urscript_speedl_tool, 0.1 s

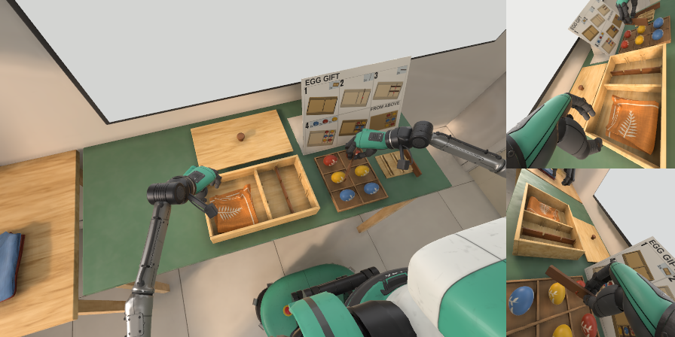R 356 788 457, -9 99 4, -91 -10 40, 0, tips 15 40 123, 23 54 125, 6 53 124, -10 43 56, -22 41 51. L -125 736 301, 0 100 0, -46 -1 -89, 42, tips 15 -18 124, 24 -75 125, 7 -75 125, -10 -40 66, -21 -39 60. Base. Camera 909, 1 89 46, 100 -1 0

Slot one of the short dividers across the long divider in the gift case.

speedl(in_tool([0.121, 0.128, 0.021, 0.00, -0.09, 0.64]), a=5) # right
rq_move(255) # right
set_thumb([0.000, 0.000, 0.000]) # right
set_index([0.000, 0.000, 0.000]) # right
set_middle([0.000, 0.000, 0.000]) # right
set_ring([0.000, 0.000, 0.000]) # right
set_little([0.000, 0.000, 0.000]) # right
speedl(in_tool([0.000, 0.000, 0.000, 0.00, 0.00, 0.00]), a=5) # left
rq_move(143) # left
set_thumb([0.000, 0.000, 0.000]) # left
set_index([0.000, 0.000, 0.000]) # left
set_middle([0.000, 0.000, 0.000]) # left
set_ring([0.000, 0.000, 0.000]) # left
set_little([0.000, 0.000, 0.000]) # left
set_base([0.000, 0.000, 0.00])
